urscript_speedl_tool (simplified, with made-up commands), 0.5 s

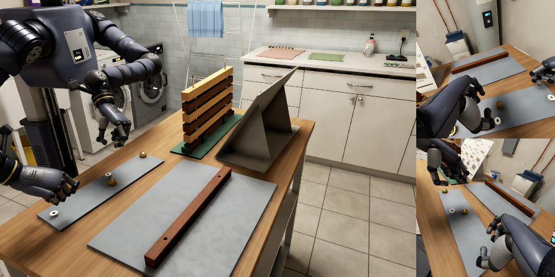R -397 484 623, -3 92 38, 100 -1 9, 18, tips 17 24 106, 17 71 108, 6 43 74, -10 40 66, -22 39 59. L -304 434 787, -16 91 -37, -90 2 44, 19, tips 17 -23 106, 17 -70 108, 6 -44 74, -10 -40 66, -21 -39 60. Base. Camera 550, -1 46 89, 100 1 0

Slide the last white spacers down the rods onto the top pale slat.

right: speedl(in_tool([-0.063, -0.038, -0.011, -0.01, 0.02, 0.04]), a=5)
right: rq_move(205)
right: set_thumb([0.000, 0.000, 0.000])
right: set_index([0.000, 0.000, 0.000])
right: set_middle([0.000, 0.000, 0.000])
right: set_ring([0.000, 0.000, 0.000])
right: set_little([0.000, 0.000, 0.000])
left: speedl(in_tool([-0.056, 0.046, 0.087, 0.08, -0.03, -0.28]), a=5)
left: rq_move(204)
left: set_thumb([0.000, 0.000, 0.000])
left: set_index([0.000, 0.000, 0.000])
left: set_middle([0.000, 0.000, 0.000])
left: set_ring([0.000, 0.000, 0.000])
left: set_little([0.000, 0.000, 0.000])
set_base([0.000, 0.000, 0.000])
